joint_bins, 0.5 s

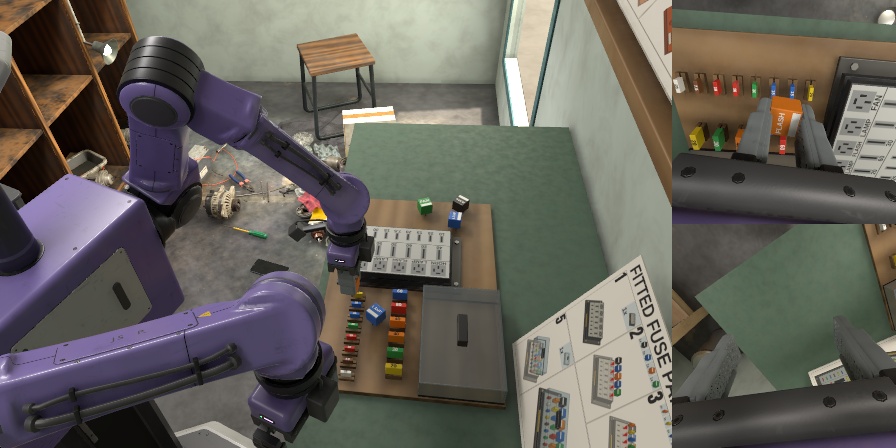R joints 140 6 55 78 115 98 -158, 488 1 293, 0 0 -100, 0 100 0, 94. L joints 159 -10 -26 133 43 -43 -24, 357 354 111, 0 -1 -100, -22 98 -1, 27. Torso joints 748. Base. Camera 701 -223 905, -39 61 -69, 88 47 -7

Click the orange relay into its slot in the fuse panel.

129 129 128 129 128 127 128 255 93 170 98 70 118 112 129 0 128 128 128 128
